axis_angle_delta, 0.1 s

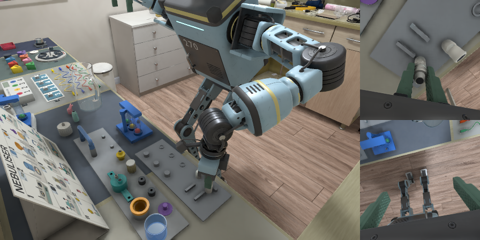R 396 -136 434, 0 0 -100, 0 -100 0, 110. L 482 463 53, -1 1 -100, -86 -50 0, 20. Base. Camera 835 755 613, -51 -62 -60, -78 63 0

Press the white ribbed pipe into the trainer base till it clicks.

right position: 0.0 0.0 0.0
left position: 0.0 0.0 2.0; rotation: 0.00 0.00 1.00 0.5; gripper: 1.4
base: 0.0 0.0 0.0
